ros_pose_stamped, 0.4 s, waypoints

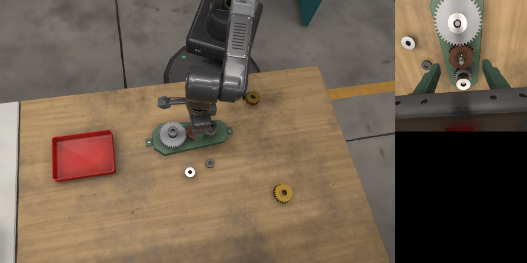R 592 30 93, 0 1 -100, -89 -45 -1, 71. Base. Camera 952 85 929, -38 -5 -92, -29 96 7
pose: {position: {x: 0.5917, y: 0.0305, z: 0.0934}, orientation: {x: -0.852, y: 0.524, z: 0.001, w: 0.004}}
gripper: {position: 0.0712}
base: {forward: 0.0000, left: 0.0000, turn_left: 0.000}

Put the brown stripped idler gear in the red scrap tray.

pose: {position: {x: 0.5909, y: 0.0302, z: 0.0851}, orientation: {x: -0.854, y: 0.520, z: 0.001, w: -0.001}}
base: {forward: 0.0000, left: -0.0002, turn_left: 0.000}
